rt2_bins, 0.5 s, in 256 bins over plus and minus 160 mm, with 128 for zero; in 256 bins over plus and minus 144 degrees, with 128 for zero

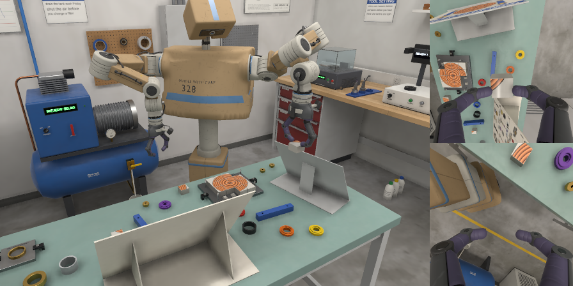R 251 -172 126, 0 0 -100, 95 -33 0, 46, tips 0 -31 130, 0 31 131. L 445 404 308, 0 -1 -100, 72 70 0, 31, tips 0 25 130, 0 -22 131. Base. Camera 1390 327 728, -89 -19 -41, -20 98 -1

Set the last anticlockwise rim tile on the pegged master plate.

0 128 128 128 128 128 128 162 128 128 128 128 128 128 128 128 128 128 128 128 221 128 128 128 128 128 128 128 92 142
